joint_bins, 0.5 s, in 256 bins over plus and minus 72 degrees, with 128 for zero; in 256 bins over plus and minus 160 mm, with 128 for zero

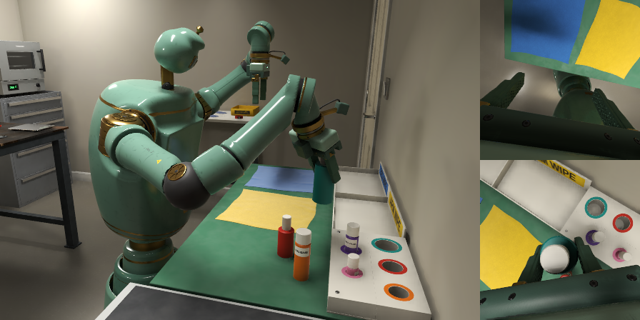R joints 88 38 -46 93 120 -121 42, 602 -194 1055, 32 34 -89, 72 -70 0, 47. L joints 144 52 -85 117 -103 142 -161, 348 221 1174, 0 0 -100, 0 -100 0, 110. Torso joints 241. Base. Camera 616 -1005 1316, -25 93 -28, 96 27 1

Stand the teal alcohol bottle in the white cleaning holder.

142 99 127 67 92 143 110 90 128 128 128 128 128 128 128 255 128 128 128 128
